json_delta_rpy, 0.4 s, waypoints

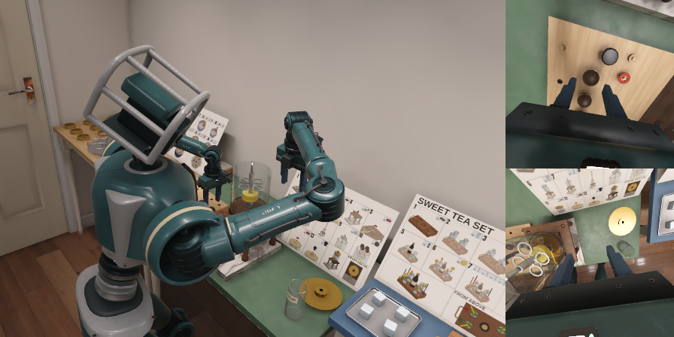R 474 -32 350, 10 3 -99, 25 -97 0, 60. L 389 360 85, 0 0 -100, -98 -21 0, 49. Base. Camera -192 -808 907, 49 74 -45, 85 -52 7

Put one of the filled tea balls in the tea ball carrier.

{"right": {"position": {"x": 27.5, "y": -87.9, "z": -43.1}, "rotation": {"roll": -0.5, "pitch": 1.2, "yaw": -0.8}}, "left": {"position": {"x": 0.0, "y": 0.1, "z": 0.0}}}
